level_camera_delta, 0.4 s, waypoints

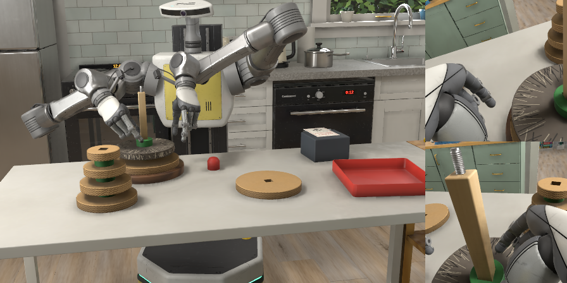R -224 343 1401, 63 77 9, 12 1 -99, 42, tips 12 11 134, 16 90 136, 7 47 80, -11 44 71. L -112 353 1441, -23 97 -10, -40 0 91, 52, tips 11 -4 134, 16 -98 135, 7 -47 80, -11 -43 71. Base. Camera 1240, -1 25 97, 100 2 0

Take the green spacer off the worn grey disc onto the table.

R511514502500500500495t500500500i500497500m500501500r501500501 L500500500500500500501t500500500i499500500m500500500r500500500 B500500500
